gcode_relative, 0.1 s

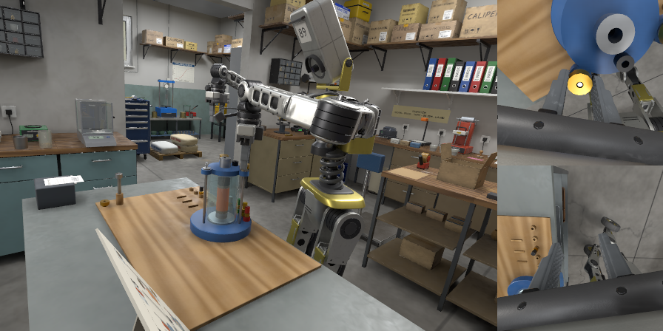R 400 -349 1151, 0 0 -100, -76 -65 0, 47. L 378 169 1084, 0 0 -100, -33 -94 0, 29. Base. Camera 573 960 1301, -25 -93 -26, -97 23 9

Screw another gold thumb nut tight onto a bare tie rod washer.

T2 G91 G1 X0.0 Y0.0 Z0.0 A0.0 B0.0 C0.0 S19.3
